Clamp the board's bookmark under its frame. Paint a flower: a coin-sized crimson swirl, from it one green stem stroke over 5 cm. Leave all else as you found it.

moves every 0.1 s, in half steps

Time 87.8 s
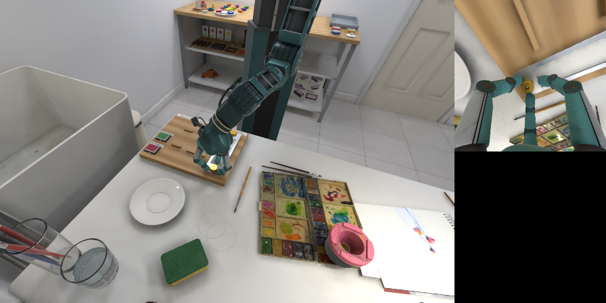C546 R497628350500600500597500524033t500475653i521512652m478512652e548568410

hold
Rt500501500i496498500m504498500
Ri496498500m504498500
Ri496498500m504498500
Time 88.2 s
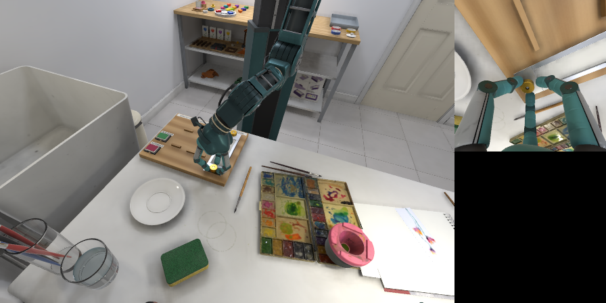C546 R497628350500600500597500523025t500476653i517510652m483510652e548568410

Rt500502500i499500500m501500500
Rt500509497i493496496m507496496
Rt500515494i486492492m514492492
Rt500518492i483490489m518489489
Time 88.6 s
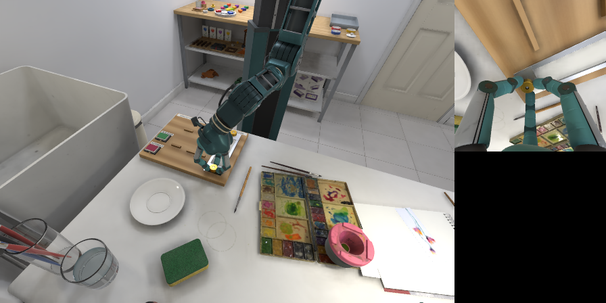C546 R497628350500600500597500523019t500478653i512507650m485509651e548568410

Rt500517492i486492491
R502500501500524500500
R502500501501568498500
R502500501501600498500i487493492
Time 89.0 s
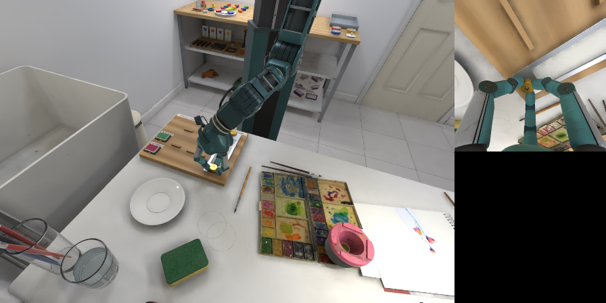C546 R497629350500600500600500503018t500478652i511506650m485508651e548567408

R502500501502614501500
R501500503502616501500
R500500504503614499500
R499500506502614496500
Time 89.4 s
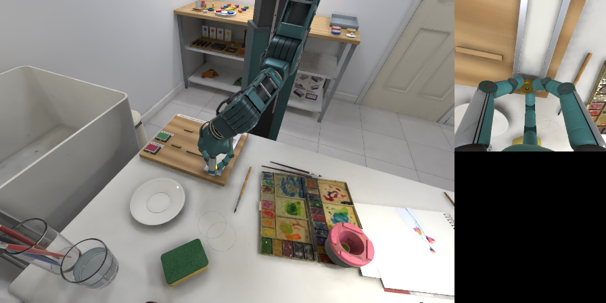C546 R498629349499600499578500437018t500478652i511506650m485509651e541559394

R501500507502616496500
R500500509501616498500
R502500510503614497500
R503500512502614496500
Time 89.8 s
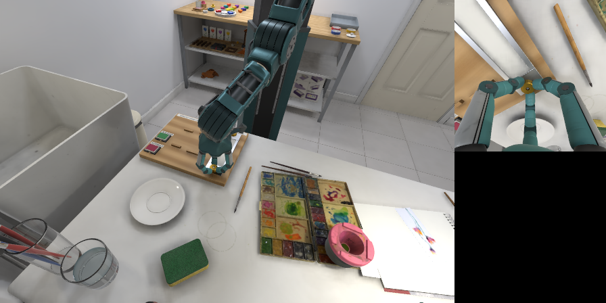C546 R497629348499600499498499400018t500479652i511507650m484509652e530546383

R505500513502616496500
R503500512502616496500
R504500511501618498500
R503500508499616497500i486493491m519488488
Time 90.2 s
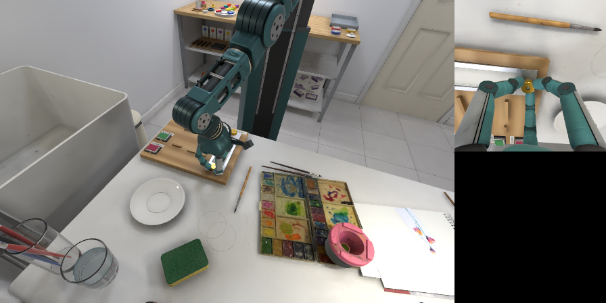C546 R497629349499600500425499434018t500479652i512507650m485509652e521539383

R504500506499614497500t500515493i485493491m518489488
R505500504498614499500i485493491m518489488
R503500503498616499500i485493492m518489489
R504500502498616499500i485493492m518489489
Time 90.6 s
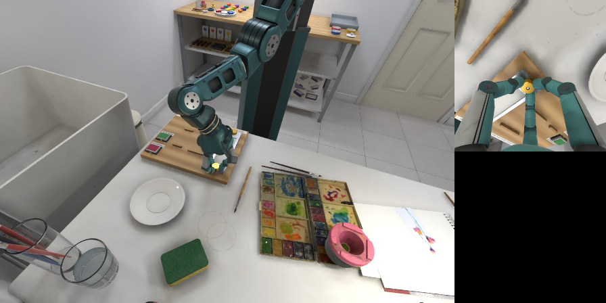C546 R497629350499600501400499509018t500479652i512507650m485509651e525553397

R504500500497616501500i485494492m518489489
R503500497497614501500i485494491m518489489
R503500497497616501500i485494491m518489489
R502500495497616501500i485494491m518489489
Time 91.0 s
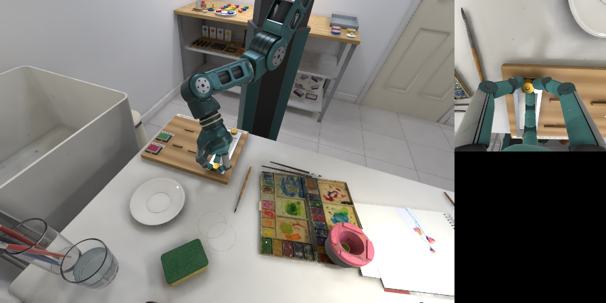C546 R497629351500600502439499579018t500479652i512507650m485509651e534563409

R502500495498616504500i485494492m518489489
R501498492497590503500i485494491m518489489
R500498491497546503500i485494492m518489489
R500498491497514503500i485494491m517489489
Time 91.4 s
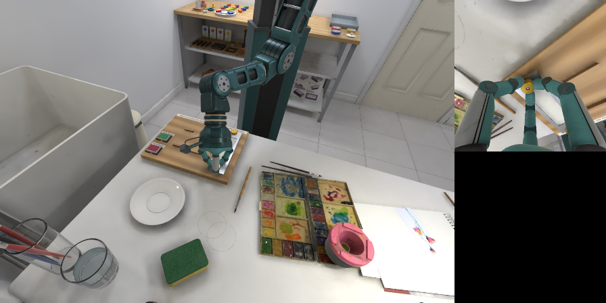C546 R498629351501600501495499600018t500479652i512507650m485509651e543568415

Ri485494491m517489489
Ri485494491
Rt500508497i492497496m509494495
Rt500499500i500500501m500500501
Ri501500500m499500500
Rt500498500i501501500m499501500
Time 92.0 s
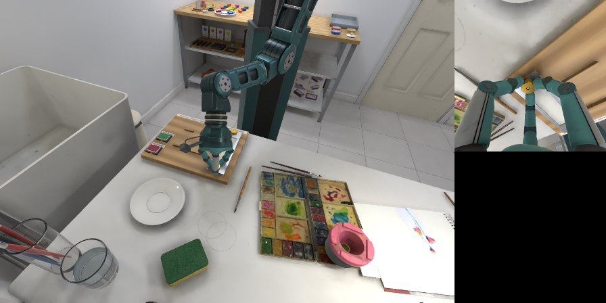C546 R498629351500600501496499600021t500478652i513508651m483510652e543569415

Ri501501499m499501499
Rt500497500i501501499m498501500
Rt500499500
hold
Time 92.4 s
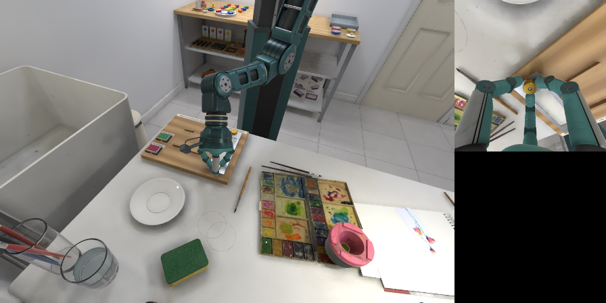C546 R498629350500600500496500600026t500476652i516509651m481511652e543568415

R499500497499476502500t500501500
R498500499500432500500
R498500499500400500500
R498500499500388500500
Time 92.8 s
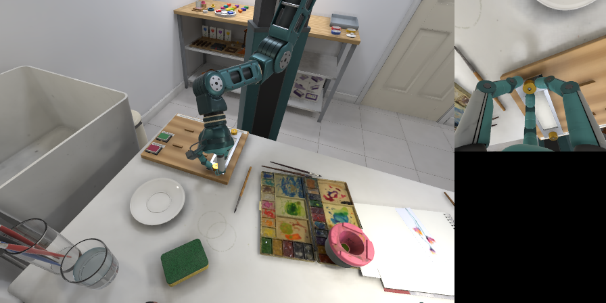C546 R498629350499600500457499590026t500476652i516509650m481511652e538566411

R498500499500386500500
R500500500501384498500m501500499
R505502504501384498500t500502499
R508502510503386497500
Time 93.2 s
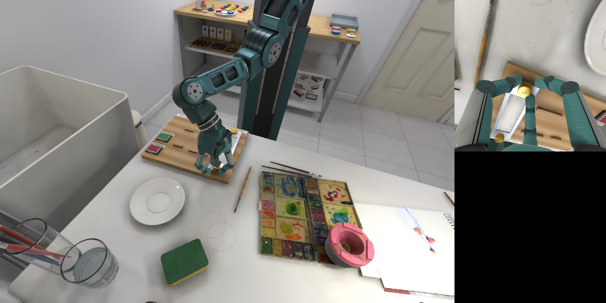C546 R496628348498600498405499530030t500474653i516509650m478512652e527556400

R508502517505384498500t500504498m504498498
R505502518504384500500t500504498m502499499
R499500506502384501500m500500501
R497500503501384503500
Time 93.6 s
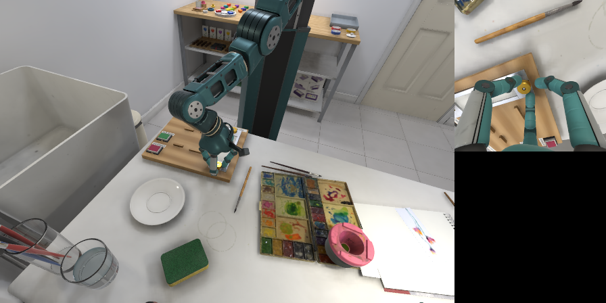C546 R498629350501600499413500451027t500474652i516509650m481511651e521543387

R494500499501384503500t500505499
R493500497501384503500
R493500497499384502500t500507498
R495500496498386504500t500508498
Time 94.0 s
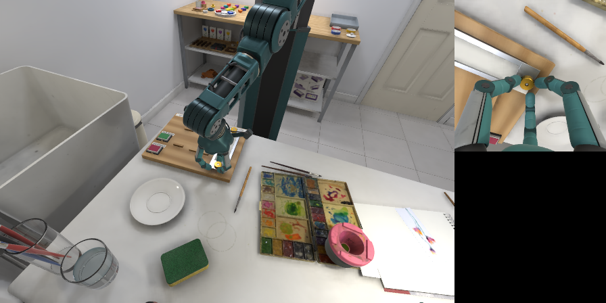C546 R498629350502600500477501403028t500474652i516509650m481511652e526542382

R497500497498386504500
R498500495498384504500t500506498i499500500
R497502497499384502500
R499502502499386502500
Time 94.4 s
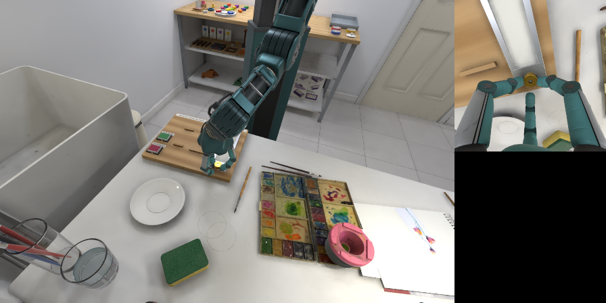C546 R498628349501600500555499416027t500479651i519511652m481511652e538556391

R498502504499386502500
R496502505499386502500t500500501i494497498
R494502504499386502500t500497501i492495497
R491502500497384501500t500496501i490494496
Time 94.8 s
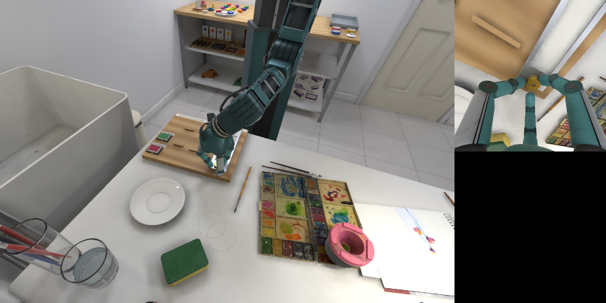C546 R499629350501600502598499482029t500480651i523513653m481511652e546565404

R493500497497408501500i489494496
R494498493495454502500i488493495
Ri488493495
R500500491496498500500
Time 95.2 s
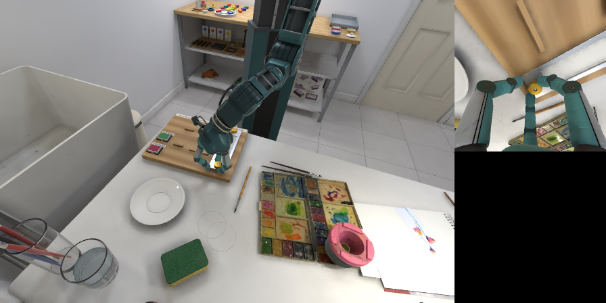C546 R497629351500600502597500523029t500477651i520511652m481511652e549568411

Ri488493494
Ri487493494
Rt500503501i498499500m503498501
Ri501500500
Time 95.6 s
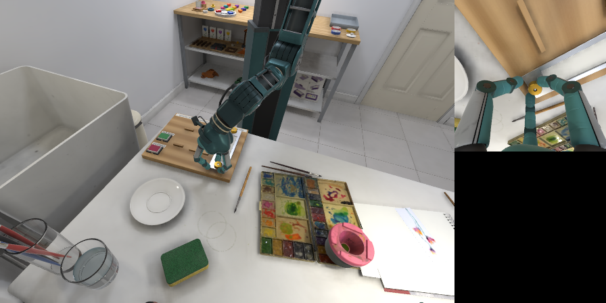C546 R497629351500600501597500524028t500477652i520511652m481511652e549569411

Rt500503501i501500501m504498500
Rt500505500m504498499
Rt500502499i496498499m504498498
Rt500508496i486492494m512493494
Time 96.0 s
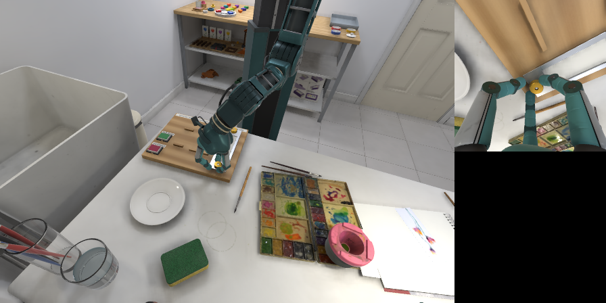C546 R497628350500600501597500524024t500482652i523513653m485509652e549568411

Rt500515492i476486487m521488487
Rt500519489i470482481m527485481
Rt500513492
Rt500509495i470483481
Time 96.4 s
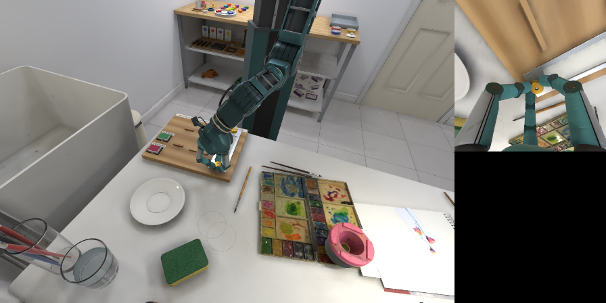C546 R497629350500600501597500524014t500493646i522513652m488507651e549568411

R502500496498526499500t500507496
R502500496498568499500
R502500495500602500500
R503500493500614500500m525487482
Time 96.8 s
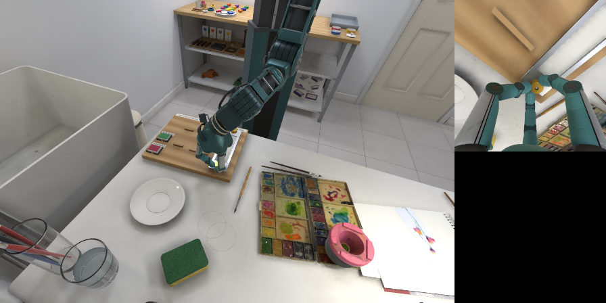C546 R497629351501600501599500484014t500493647i522513652m488507651e546566405

R505500489497616501500m524487482
R506500487497616501500m524488483
R506500483497616501500t500509494
R505500480499616502500m523487482
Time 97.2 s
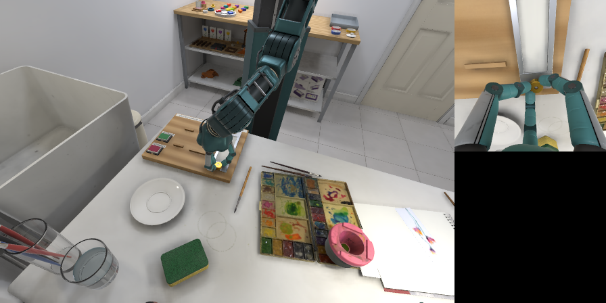C546 R497629352501600501556500417014t500492647i523513652m489506651e539557392

R503500479499618502500
R500500480497616501500
R497500481497616503500t500509495
R496500480497618503500
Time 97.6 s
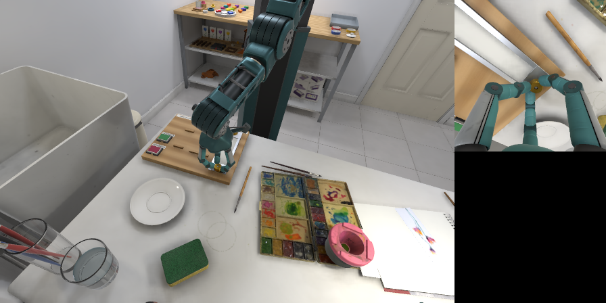C546 R498629352501600501478501402014t500492646i522513652m489506651e528545383

R493500481498618504500
R490500482498618504500
R488500483498618504500
R489500491497618501500
